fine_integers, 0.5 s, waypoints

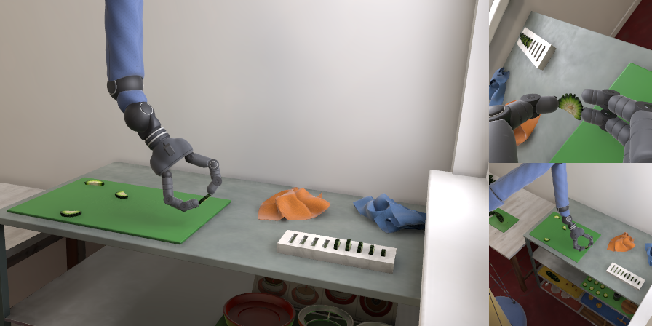R 22 -899 80, -55 -43 -72, 16 79 -59, 32, tips 0 -29 158, 15 25 159, -15 27 160. Base. Camera -1106 -301 515, 82 -51 -26, -52 -85 5
2166,-89869,8027,-4471,-24788,7584,3203,0,-2856,15847,1517,2467,15929,-1517,2727,16006,0,0,0

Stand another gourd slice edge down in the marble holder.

-6662,-96371,8276,1954,-21950,6617,2814,0,-2635,15764,1517,2539,15951,-1517,2458,15909,0,6,0
